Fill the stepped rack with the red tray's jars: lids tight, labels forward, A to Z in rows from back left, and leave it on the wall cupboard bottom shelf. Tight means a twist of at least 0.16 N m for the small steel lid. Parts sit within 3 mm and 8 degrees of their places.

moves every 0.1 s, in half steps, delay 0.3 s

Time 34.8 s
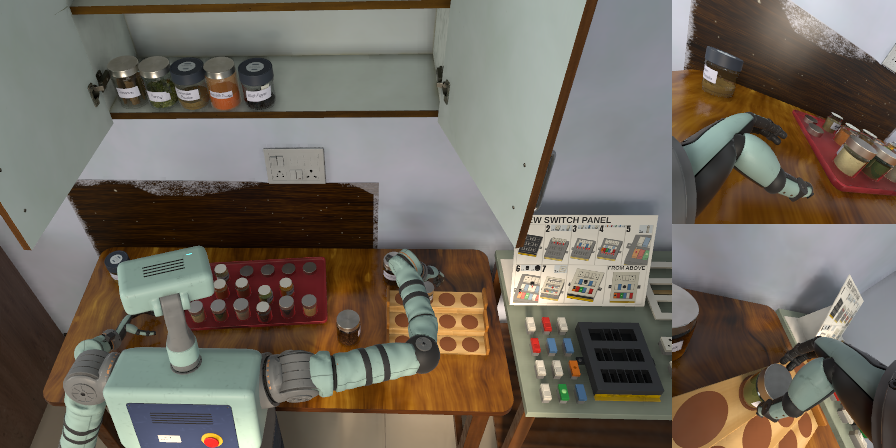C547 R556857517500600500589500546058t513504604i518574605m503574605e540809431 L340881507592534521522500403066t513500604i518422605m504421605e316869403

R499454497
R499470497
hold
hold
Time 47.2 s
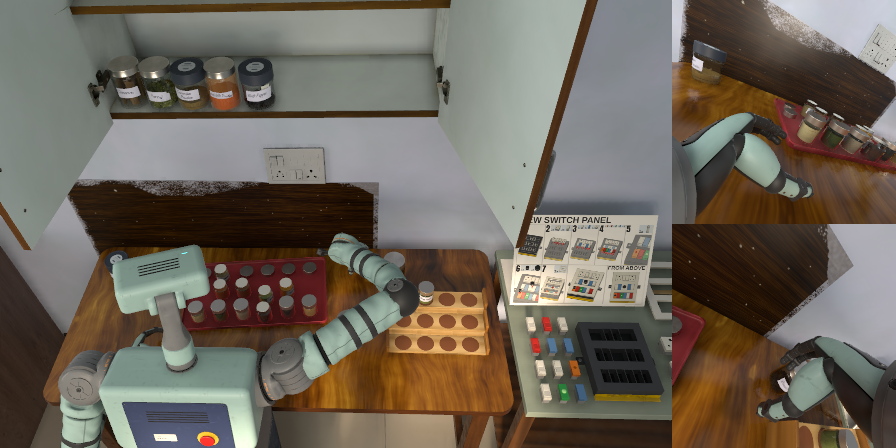C547 R500850537500600499541500591058t513504604i518574605m503575605e527783455 L358880487591535521523500403066t513500604i518422605m504421605e325866382

R401516564502424501500 L570502493e510506508
R412528557504430501500 L548502495e508506507
R442538536503444503500 L525500495e503504505
R472542514501460503500
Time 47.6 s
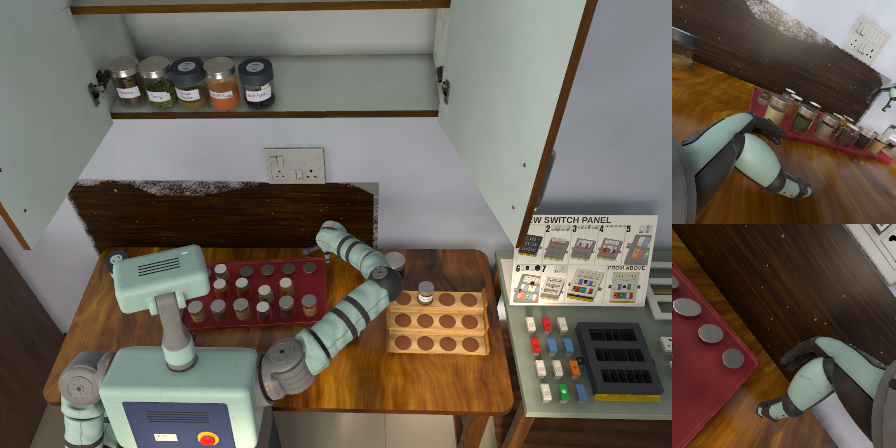C547 R477853553500600499480501598058t513504604i518574605m503575605e518788469 L379881483592534521523500403066t513500604i518422605m504421605e330866379

R491526501502478501500
hold
hold
hold
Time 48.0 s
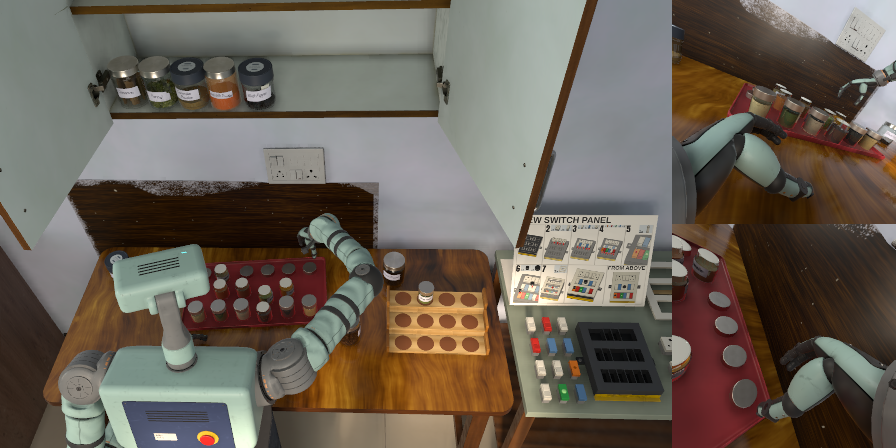C547 R464861561500600499441501581058t513504604i518574605m503575605e508800479 L386882483592534521522500402066t513500604i518422605m504421605e331866380

R498498499
hold
hold
L498500499
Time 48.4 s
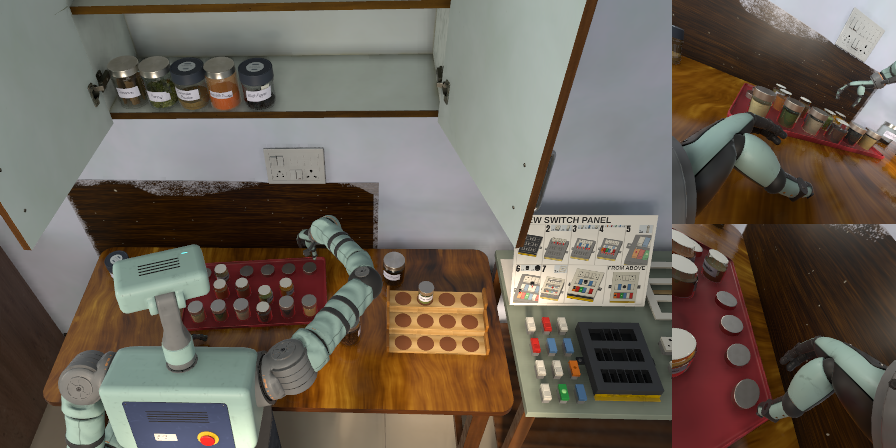C547 R464862561500600500439500579058t513504604i518574605m503575605e508801479 L386882482592534521522500402066t513500604i518422605m504421605e331866380

hold
hold
hold
R499512497500486500500
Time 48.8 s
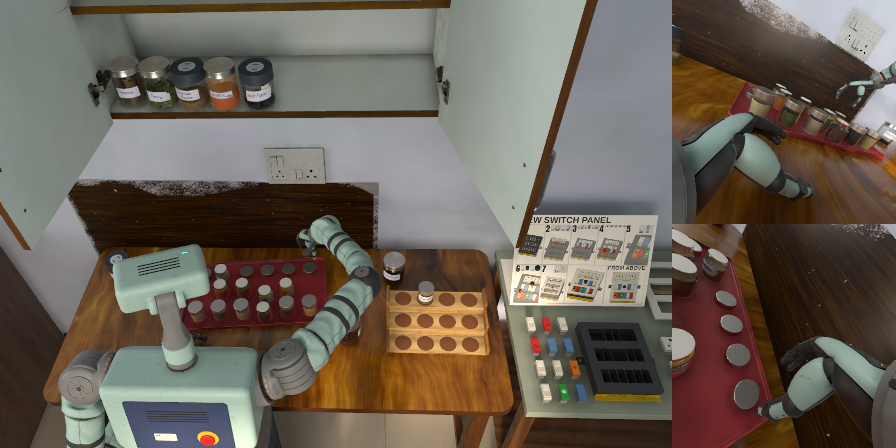C547 R463863561500600500439500579058t513504604i518574605m503575605e508802479 L386882483592534521522500402066t513500604i518422605m504421605e331866380

R496532499500474500500
R498552499500478500500
R498564499500484500500t500503500i500498500m500497500
R499564497t500506500i500496500m500495500
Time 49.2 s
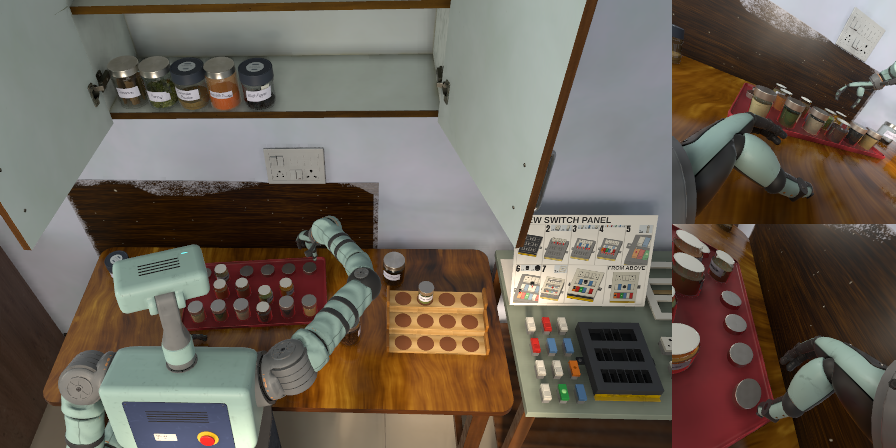C547 R463865561500600500433500574058t513504604i518574605m503575605e507803479 L385882483592534521522500402066t513500604i518422605m504421605e331866380

R499554497i500496500m500495500
R499540497t500505500i500495500m500495500
R499528497t500504500i500495500m500495500
R499512497t500504500i500495500m500495500
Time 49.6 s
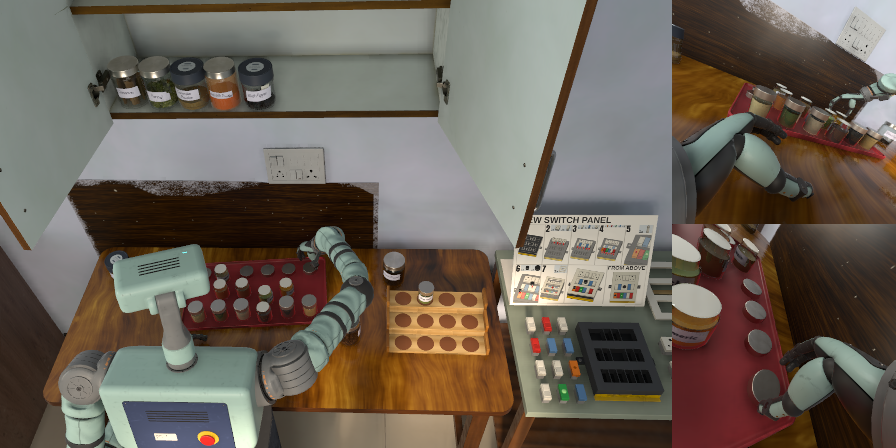C547 R463879562500600499426500567052t513507604i518572605m503571605e502814481 L386882483592534521522500402066t513500604i518422605m504421605e331866380

Rt500504500i500495500m500495500
Rt500503500i500498500m500499500
Rt500512499i500493499m500497499
Rt501520496i500489498m500494498
